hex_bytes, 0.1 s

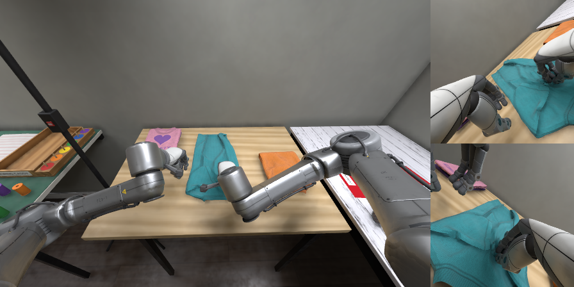R 32 542 394, 0 99 15, -3 -15 99, 0, tips 18 45 132, 24 61 135, 6 61 135, -11 57 131. L -133 479 395, 2 100 9, -24 9 -97, 26, tips 15 -29 134, 25 -71 136, 7 -71 135, -11 -72 132. Base. Camera 561, 0 65 76, 100 0 0

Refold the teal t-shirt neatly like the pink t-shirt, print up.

7FC8027F2800800800FFF8008008008008008007F87F17FE800800800800800800800800800BF2800800800800800800800800800800800800800800800
